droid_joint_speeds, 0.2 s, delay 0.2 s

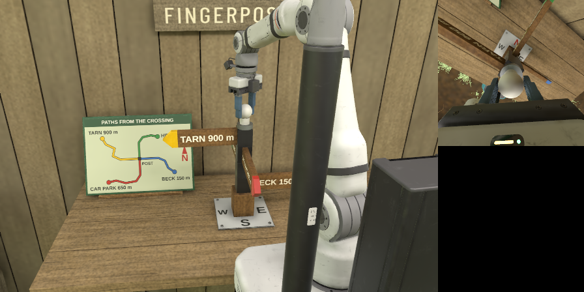R joints -11 15 95 0 71 158, 549 98 394, 0 0 -100, 55 -83 0, 50. Torso joints 495. Base. Camera -523 367 752, 90 -15 -40, -17 -99 0

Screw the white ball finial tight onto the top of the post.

[0.00, 0.00, -0.01, 0.00, 0.01, -0.94, 0.44, 0.000, 0.000, 0.000, 0.00]
